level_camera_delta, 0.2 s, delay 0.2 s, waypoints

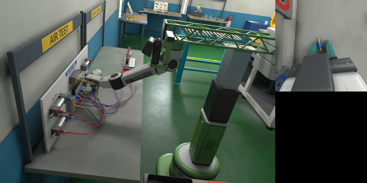R -264 934 1643, -13 87 48, 97 0 25, 32. Base. Camera 953, 6 49 87, 99 -12 0

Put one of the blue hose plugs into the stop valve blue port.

R497500492501500500500 B500500500
